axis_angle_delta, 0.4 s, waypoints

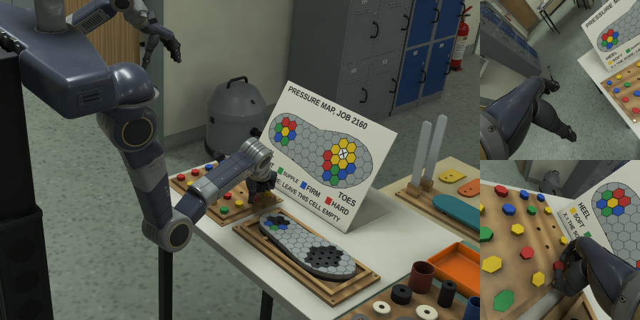R 535 -123 870, 0 0 -100, 81 58 0, 8, tips 18 29 107, 18 62 108, 7 43 72, -10 40 63, -22 40 57. L 473 251 1170, 0 0 -100, -100 0 0, 96, tips 15 12 123, 21 -106 124, 4 -106 125, -13 -107 122, -28 -104 102. Base. Camera -508 -1211 1846, 58 65 -49, 76 -64 6

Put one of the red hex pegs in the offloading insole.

right position: 0.0 0.0 0.3; rotation: -0.08 0.23 -0.97 0.9; gripper: 0.0; thumb: 0.0 0.8 -0.4; index: 0.2 -1.0 -0.5; middle: 0.0 0.0 -0.5; ring: 0.0 0.1 -0.4; little: 0.1 0.1 -0.3
left position: 0.0 0.0 0.0; rotation: 0.60 -0.80 0.00 0.1
base: 0.0 0.0 0.0
